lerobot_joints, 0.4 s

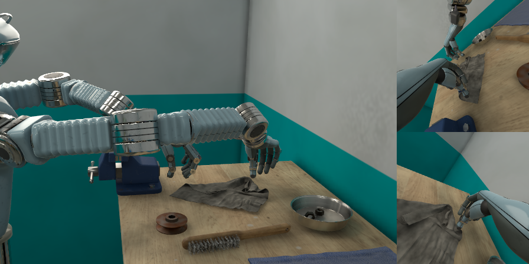R joints 28 103 -27 67 -44 47 137, 552 -574 76, 0 0 -100, 98 18 0, 25, tips 16 68 126, 25 110 127, 7 110 127, -11 110 123, -27 113 106. L joints 117 -6 -73 75 -127 67 -109, 412 -407 76, 1 0 -100, -72 69 -1, 25, tips 16 -68 126, 25 -110 127, 6 -110 127, -11 -110 123, -28 -113 106. Torso joints 286. Camera -474 -1027 500, 81 51 -27, 54 -84 3
{"right_j1.pos": 28.3, "right_j2.pos": 102.8, "right_j3.pos": -26.6, "right_j4.pos": 67.2, "right_j5.pos": -43.7, "right_j6.pos": 46.9, "right_j7.pos": 136.6, "right_grip.pos": 23, "right_thumb_x.pos": 16.3, "right_thumb_y.pos": 68.5, "right_thumb_z.pos": 126.1, "right_index_x.pos": 25.2, "right_index_y.pos": 110.2, "right_index_z.pos": 127.2, "right_middle_x.pos": 6.8, "right_middle_y.pos": 110.0, "right_middle_z.pos": 127.2, "right_ring_x.pos": -11.2, "right_ring_y.pos": 109.9, "right_ring_z.pos": 122.8, "right_little_x.pos": -27.5, "right_little_y.pos": 112.7, "right_little_z.pos": 106.5, "left_j1.pos": 116.8, "left_j2.pos": -6.0, "left_j3.pos": -72.6, "left_j4.pos": 74.7, "left_j5.pos": -126.8, "left_j6.pos": 66.7, "left_j7.pos": -108.7, "left_grip.pos": 24, "left_thumb_x.pos": 15.9, "left_thumb_y.pos": -67.8, "left_thumb_z.pos": 126.4, "left_index_x.pos": 24.7, "left_index_y.pos": -109.6, "left_index_z.pos": 127.2, "left_middle_x.pos": 6.4, "left_middle_y.pos": -109.9, "left_middle_z.pos": 127.4, "left_ring_x.pos": -11.2, "left_ring_y.pos": -110.5, "left_ring_z.pos": 122.5, "left_little_x.pos": -27.8, "left_little_y.pos": -113.2, "left_little_z.pos": 106.1, "t1.pos": 286.1}

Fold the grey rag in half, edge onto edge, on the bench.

{"right_j1.pos": 14.6, "right_j2.pos": 118.2, "right_j3.pos": -33.8, "right_j4.pos": 78.9, "right_j5.pos": -20.1, "right_j6.pos": 28.2, "right_j7.pos": 134.4, "right_grip.pos": 23, "right_thumb_x.pos": 16.5, "right_thumb_y.pos": 69.0, "right_thumb_z.pos": 126.4, "right_index_x.pos": 25.2, "right_index_y.pos": 110.8, "right_index_z.pos": 126.8, "right_middle_x.pos": 6.8, "right_middle_y.pos": 110.2, "right_middle_z.pos": 127.3, "right_ring_x.pos": -11.2, "right_ring_y.pos": 109.5, "right_ring_z.pos": 122.7, "right_little_x.pos": -27.4, "right_little_y.pos": 112.9, "right_little_z.pos": 106.5, "left_j1.pos": 116.8, "left_j2.pos": -5.9, "left_j3.pos": -72.6, "left_j4.pos": 74.8, "left_j5.pos": -126.9, "left_j6.pos": 66.8, "left_j7.pos": -108.6, "left_grip.pos": 24, "left_thumb_x.pos": 15.9, "left_thumb_y.pos": -68.1, "left_thumb_z.pos": 126.7, "left_index_x.pos": 24.6, "left_index_y.pos": -109.3, "left_index_z.pos": 127.3, "left_middle_x.pos": 6.4, "left_middle_y.pos": -110.0, "left_middle_z.pos": 127.4, "left_ring_x.pos": -11.2, "left_ring_y.pos": -110.7, "left_ring_z.pos": 122.6, "left_little_x.pos": -27.6, "left_little_y.pos": -112.8, "left_little_z.pos": 106.1, "t1.pos": 286.0}
